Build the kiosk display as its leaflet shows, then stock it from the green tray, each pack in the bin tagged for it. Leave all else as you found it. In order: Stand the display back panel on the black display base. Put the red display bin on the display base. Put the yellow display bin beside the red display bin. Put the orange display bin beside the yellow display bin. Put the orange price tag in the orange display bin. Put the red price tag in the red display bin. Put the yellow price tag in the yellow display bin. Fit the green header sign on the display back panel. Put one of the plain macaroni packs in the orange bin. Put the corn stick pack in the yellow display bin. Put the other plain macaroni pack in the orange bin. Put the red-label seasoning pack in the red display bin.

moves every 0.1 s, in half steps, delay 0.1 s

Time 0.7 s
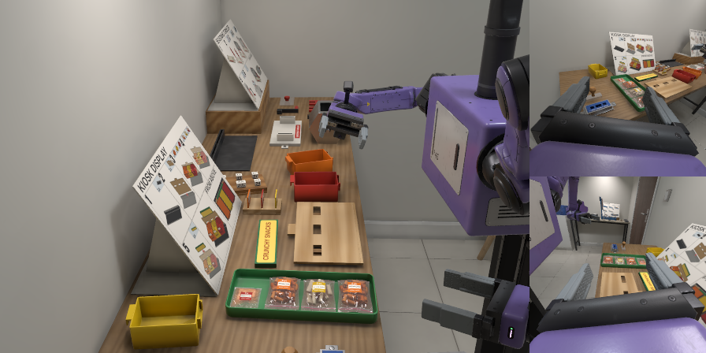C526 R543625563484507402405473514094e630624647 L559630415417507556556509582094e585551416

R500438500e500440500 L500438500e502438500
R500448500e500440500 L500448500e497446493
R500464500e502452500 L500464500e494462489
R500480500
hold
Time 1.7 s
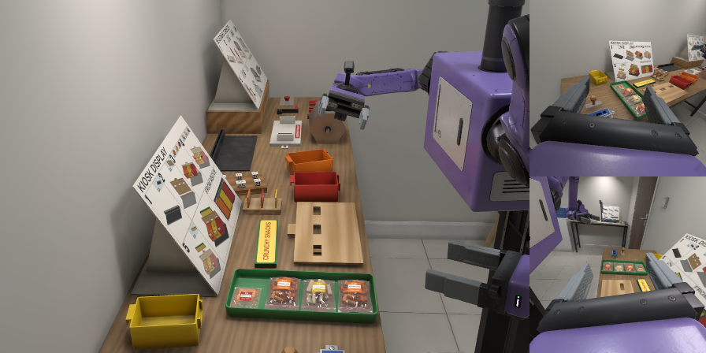C526 R543613563484507402405473514094e630611647 L560618415417507556556509582094e585539416

L469518517508512501500e503512482
L446532534512520502500e507522471
L425542550514528502500e510530461
L405546570513536506500e512540453
L391540585511540510500e512546449
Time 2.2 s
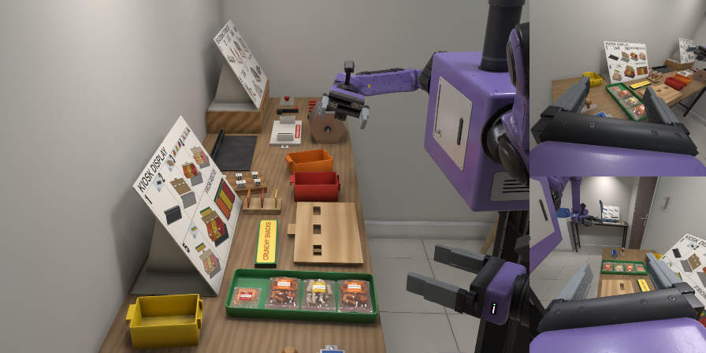C526 R543613563484507402405473514094e630611647 L553622418422503563563506578094e585542412

L379528596503540517500e512550449
L376512599496538522500e514548454
L381498594492532525500e513546458
L395484582488524526500e512540465
L415478563488516524500e510532473
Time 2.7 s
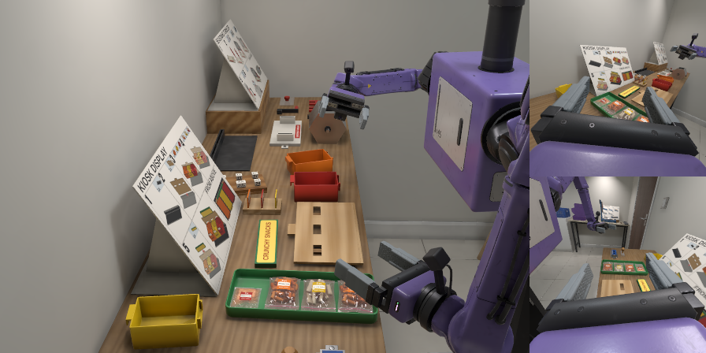C526 R543613563484507402405473514094e630612647 L531627435441493580580511560094e588551403

L440480543491510519500e507522483
L464486524e506512491
L484492512497502506500e505506495
hold
hold
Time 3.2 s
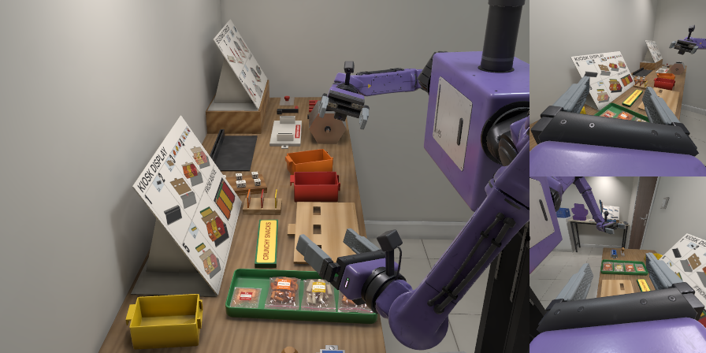C526 R543613563484507402405473514094e630611647 L520624444448491585582523552094e589556399

hold
hold
L498500500
L493502503498498498500
L487504506499496496500
L478506513499494492500e500504498
